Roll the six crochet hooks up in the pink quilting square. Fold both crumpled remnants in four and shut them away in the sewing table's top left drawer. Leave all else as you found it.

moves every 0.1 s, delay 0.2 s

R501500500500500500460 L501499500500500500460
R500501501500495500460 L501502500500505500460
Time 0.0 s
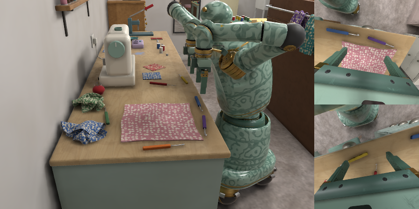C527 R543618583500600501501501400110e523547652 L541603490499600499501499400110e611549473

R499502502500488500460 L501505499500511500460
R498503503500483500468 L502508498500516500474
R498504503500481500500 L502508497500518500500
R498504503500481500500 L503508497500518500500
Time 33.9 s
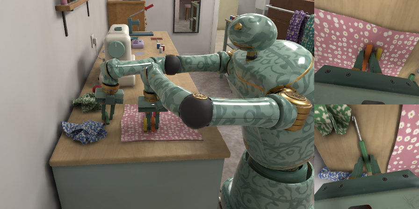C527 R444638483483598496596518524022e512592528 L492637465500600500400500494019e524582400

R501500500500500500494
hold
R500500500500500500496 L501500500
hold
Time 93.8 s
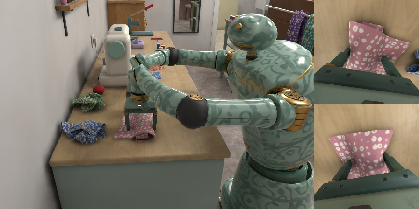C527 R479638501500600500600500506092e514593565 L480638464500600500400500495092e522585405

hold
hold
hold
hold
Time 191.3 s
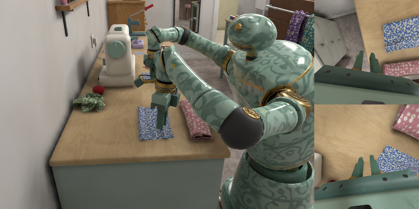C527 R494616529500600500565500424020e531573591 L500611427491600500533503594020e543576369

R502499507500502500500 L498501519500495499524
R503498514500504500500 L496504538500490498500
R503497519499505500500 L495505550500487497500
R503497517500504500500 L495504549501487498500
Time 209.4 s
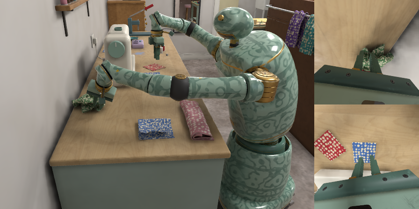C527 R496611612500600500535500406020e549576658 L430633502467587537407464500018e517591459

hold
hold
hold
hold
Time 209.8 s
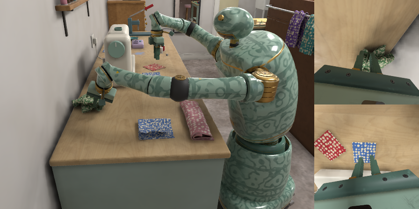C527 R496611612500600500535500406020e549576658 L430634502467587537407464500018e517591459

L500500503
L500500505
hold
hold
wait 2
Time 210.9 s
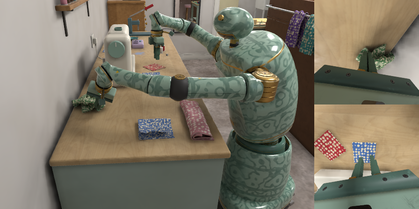C527 R496611612500600500535500406020e549576658 L430634503467587537407465500002e517591461

hold
L505488498499499500500
L508476496
L509469495498500500500
L509469496498500500500
L511469497
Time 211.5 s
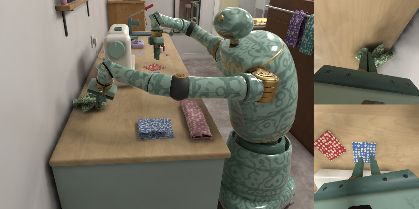C527 R496611612500600500535500406020e549576658 L431629503466587536407464499002e517589458

L513468497499499500500
L516464497499499500500e506477488
L519462498498500499500
L522460499
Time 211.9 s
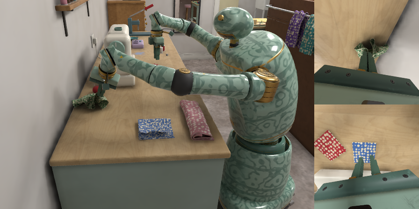C527 R496611612500600500535500406020e549576658 L434618501466588535407464500002e519582454

L523461500499500499500
L523461500
L523461500499500499500
L524461500499500499500
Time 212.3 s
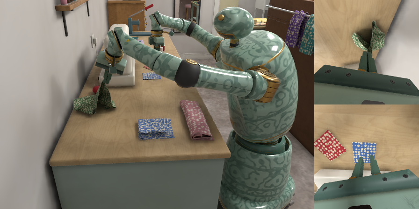C527 R496611612500600500535500406020e549576658 L443601501466588533407464500002e522572449

L525462500499500499500
L526465500499500499500e513476496
L528467500498499498500
L530470501498499497500
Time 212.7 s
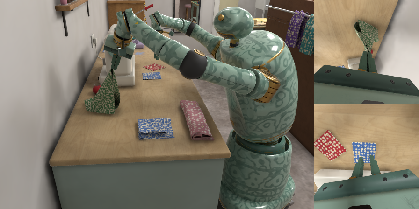C527 R496611612500600500535500406020e549576658 L453585501467589531406465500002e526564446

L532472501499500497500
L533475501499500497500
L533476501499500497500e509489496
L534476502499500496500e506493498
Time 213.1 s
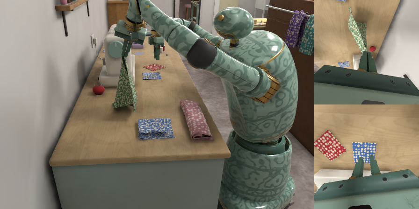C527 R496611612500600500535500406020e549576658 L465572501469590529405468499002e532554444

L534476501499500496500e507491499
L534475501499500497500e508490499
L532477501499500497500e509488500
L520486501
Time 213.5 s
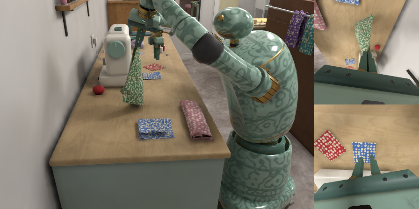C527 R496611612500600500535500406020e549577658 L479562502473592528404472499002e536550442

hold
hold
hold
hold
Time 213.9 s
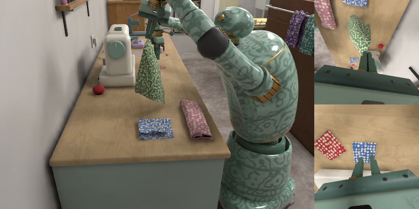C527 R496611612500600500535500406020e549576658 L487556502475593527403474500002e538547442

hold
L501499500
hold
hold
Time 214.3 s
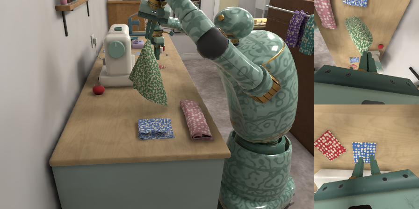C527 R496611612500600500535500406020e549576658 L487556502475593527403474500002e538547442

hold
hold
hold
hold
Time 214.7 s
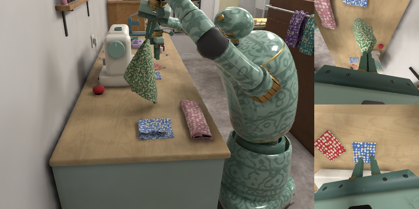C527 R496611612500600500535500406020e549576658 L487556502475593527403474500002e538547442

hold
hold
hold
hold
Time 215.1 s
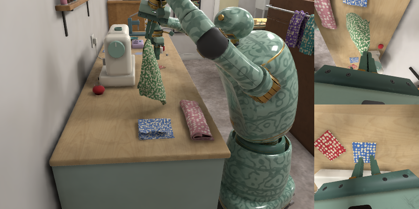C527 R496611612500600500535500406020e549576658 L487556502475593527403474500002e538547442

hold
hold
hold
hold
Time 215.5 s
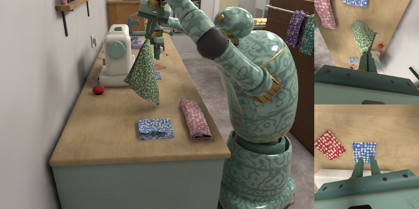C527 R496611612500600500535500406020e549576658 L487556502475593527403474500002e538547442

hold
hold
hold
hold
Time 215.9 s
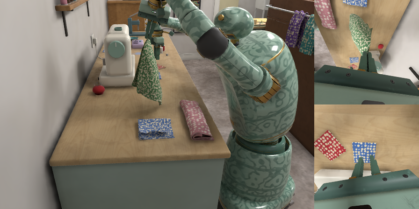C527 R496611612500600500535500406020e549576658 L487556502475593527403474500002e538547442

hold
hold
hold
hold
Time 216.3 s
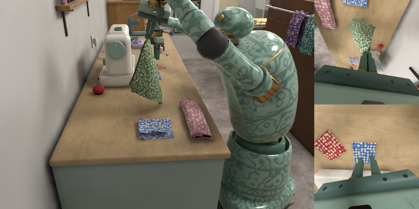C527 R496611612500600500535500406020e549576658 L487556502475593527403474500002e538547442

hold
hold
hold
hold
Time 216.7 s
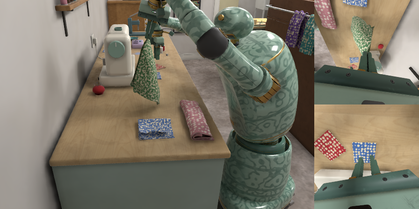C527 R496611612500600500535500406020e549576658 L487556502475593527403474500002e538547442

hold
hold
hold
hold
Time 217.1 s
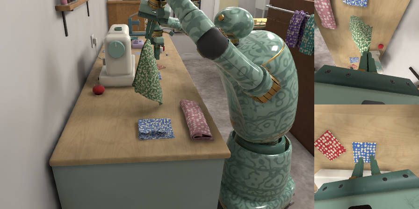C527 R496611612500600500535500406020e549576658 L487556502475593527403474500002e538547442

hold
hold
hold
hold
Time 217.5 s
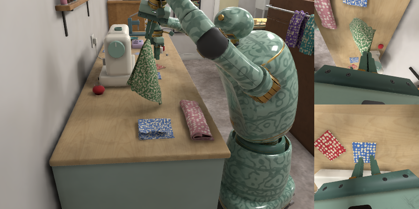C527 R496611612500600500535500406020e549576658 L487556502475593527403474500002e538547442

hold
hold
hold
hold
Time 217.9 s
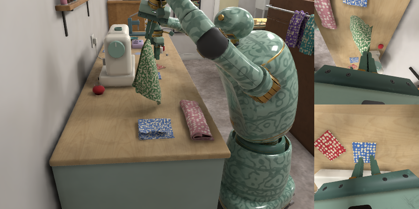C527 R496611612500600500535500406020e549576658 L487556502475593527403474500002e538547442

hold
hold
hold
hold
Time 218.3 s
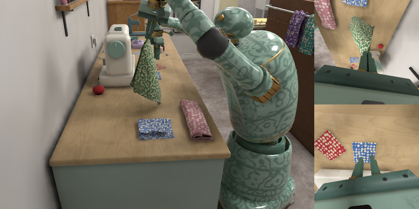C527 R496611612500600500535500406020e549576658 L487556502475593527403474500002e538547442

hold
hold
hold
hold
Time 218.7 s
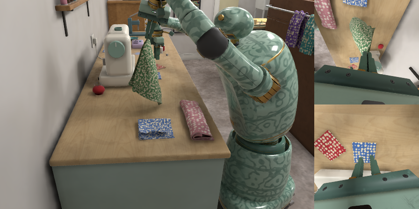C527 R496611612500600500535500406020e549576658 L487556502475593527403474500002e538547442

hold
hold
hold
hold
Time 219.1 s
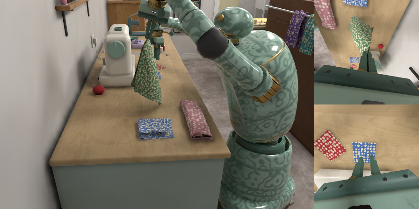C527 R496611612500600500535500406020e549576658 L487556502475593527403474500002e538547442

hold
hold
hold
hold
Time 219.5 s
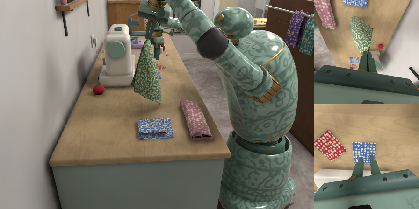C527 R496611612500600500535500406020e549576658 L487556502475593527403474500002e538547442

hold
hold
hold
hold
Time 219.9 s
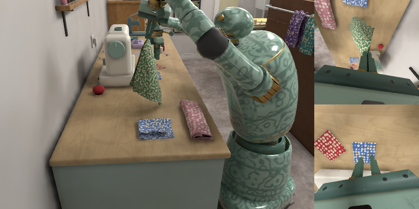C527 R496611612500600500535500406020e549576658 L487556502475593527403474500002e538547442

hold
hold
hold
hold
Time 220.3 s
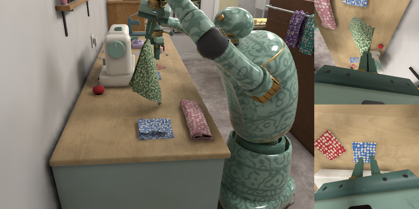C527 R496611612500600500535500406020e549576658 L487556502475593527403474500002e538547442

hold
hold
hold
hold
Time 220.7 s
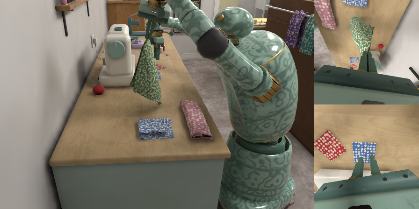C527 R496611612500600500535500406020e549576658 L487556502475593527403474500002e538547442

hold
hold
hold
R500497489497495503510 L501499500498507502500
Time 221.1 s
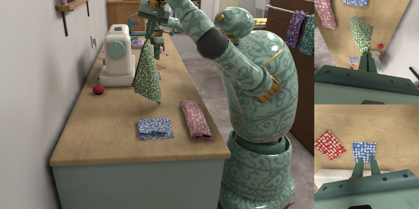C527 R496611612500600500535500406020e549576658 L487556502475593527403474500002e538547442

R499495479494489505500 L502498500496514504500
R499493473493486506500 L503498499496518506500
R499493473493486507500 L503498499496518506500
R500493473492487507500 L503499499496517505500
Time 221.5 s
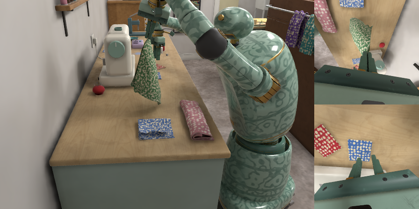C527 R495610606495600494544497410030e549577658 L487556502475593527405471513002e538547442

R500493474492486507500 L503499500495518505500
R499493474492486506500 L503499500495518506500
R499493474493487506500 L503498500496518506500
R500493473493487507500 L503498499496518505500
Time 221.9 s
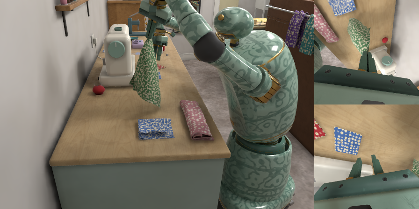C527 R495607595488598482562493421030e547578657 L488555502475593528415465539002e536550442

R500493473492486507500 L503498499495518505500
R500493474492486506500 L503499500495517506500
R500493473492486506500 L503499500496518506500
R500493473492486507500 L503499499496518505500
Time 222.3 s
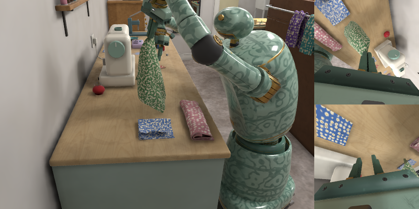C527 R495605585485595471574492434030e544579655 L489555502475592529428462558002e535551442

R501493474493487507500 L503498499496518505500
R501493474493487507500 L503498500495518506500
R501493473492487506500 L503499500495517506500e500501499
R500493473492486506500 L503499500496517505500
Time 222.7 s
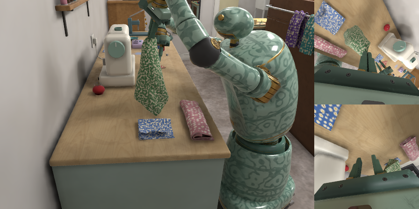C527 R495602573484589457588494453030e541581654 L490555502475592530452461579002e533554442

R501492474492486506500 L503498499496518505500e501501498
R501493474492487507500 L502499499496518506500
R501493474492487507500 L502499499496517506500e501499498
R501492474493487506500 L503498500495517505500
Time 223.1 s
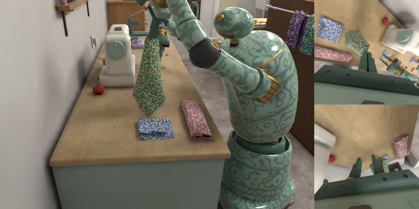C527 R495599561486582444596497472030e536583651 L491555501475592530477464590002e533554442

R502492474493486506500 L504498499495518505500e502497499
R502493474492486507500 L503499500496518506500e502499497
R501493476493487506500 L502499499496516505500
R501495485496492504500 L502499500497510503500
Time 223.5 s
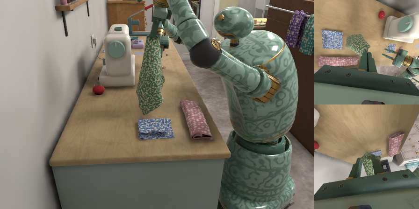C527 R495597552490576435599503489030e531586646 L492554501475592530499469595002e533554441

R501498494
L502499500500501501500
hold
hold
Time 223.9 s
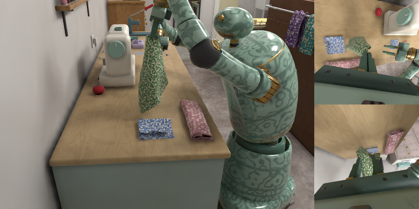C527 R495595545494571430600509501030e528588643 L492554501475592530516473595002e534554441

hold
hold
hold
hold
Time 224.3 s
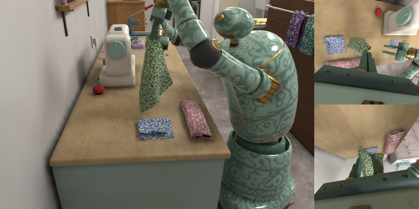C527 R495595545494571429600509501030e528588643 L492554501475592531516473595002e534554441

hold
hold
hold
hold
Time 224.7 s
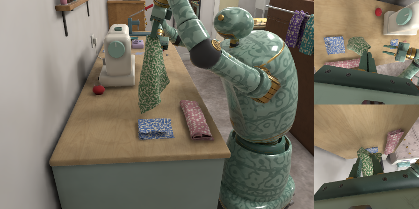C527 R495595545494571429600509501030e528588643 L492554501475592531516473595002e534554441

hold
hold
hold
hold
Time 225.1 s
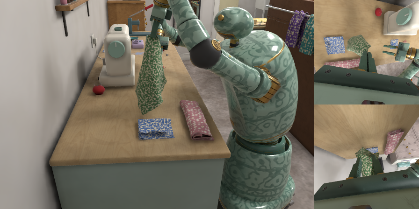C527 R495595545494571429600509501030e528588643 L492554501475592531516473595002e534554441

hold
hold
hold
hold
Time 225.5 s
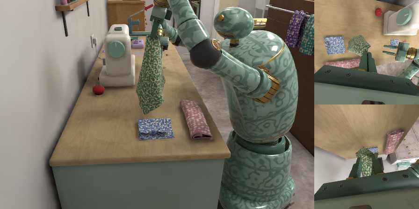C527 R495595545494571429600509501030e528588643 L492554501475592531516473595002e534554441

hold
hold
hold
hold
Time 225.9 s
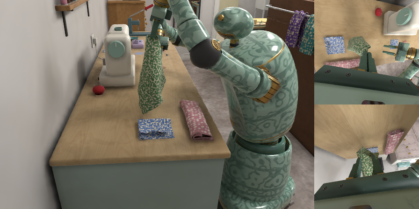C527 R495595545494571429600509501030e528588643 L492554501475592531516473595002e534554441

hold
hold
hold
hold
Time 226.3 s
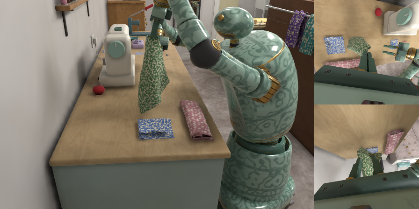C527 R495595545494571429600509501030e528588643 L492554501475592531516473595002e534554441

hold
hold
hold
hold
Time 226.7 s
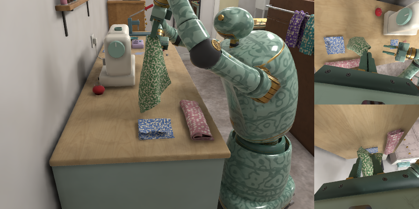C527 R495595545494571429600509501030e528588643 L492554501475592531516473595002e534554441

hold
hold
hold
hold
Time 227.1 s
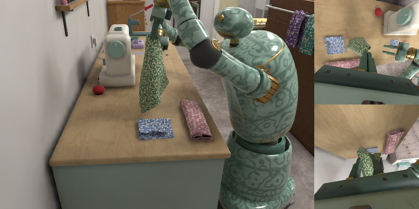C527 R495595545494571429600509501030e528588643 L492554501475592531516473595002e534554441

hold
hold
hold
hold
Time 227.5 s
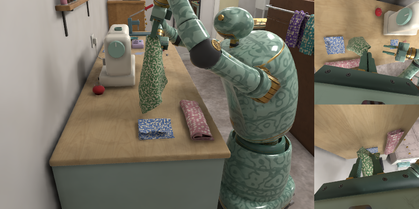C527 R495595545494571429600509501030e528588643 L492554501475592531516473595002e534554441

hold
hold
hold
hold
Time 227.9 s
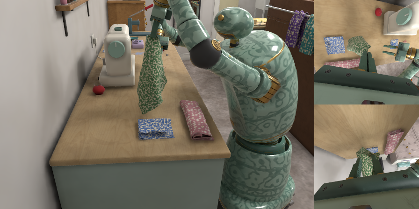C527 R495595545494571429600509501030e528588643 L492554501475592531516473595002e534554441

hold
hold
hold
hold
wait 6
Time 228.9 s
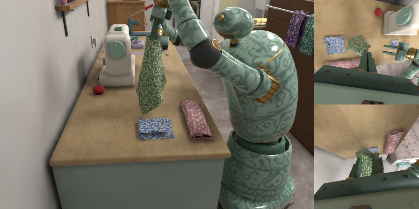C527 R495595545494571429600509501030e528588643 L492554501475592531516473595002e534554441

hold
hold
hold
hold
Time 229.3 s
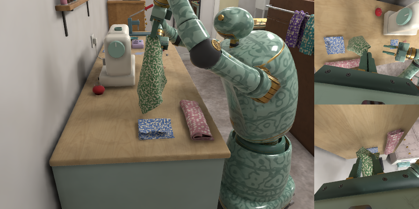C527 R495595545494571429600509501030e528588643 L492554501475592531516473595002e534554441

hold
hold
hold
hold
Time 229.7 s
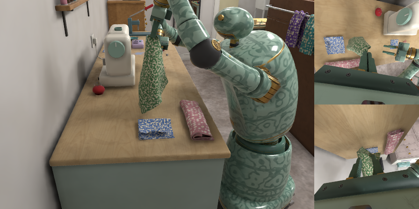C527 R495595545494571429600509501030e528588643 L492554501475592531516473595002e534554441

hold
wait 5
R509501491497507499500
R517503483495514499500
R522504480495517499500 L501499500
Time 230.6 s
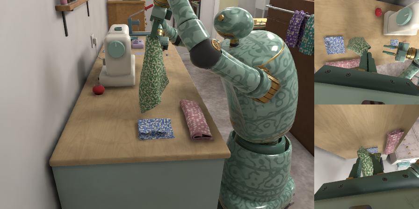C527 R495595545494571429600509501030e528588643 L492554501475592531516473595002e534554441

R522503480495516499500
R522504479494516499500
R522503479494517499500
R521503480494517499500
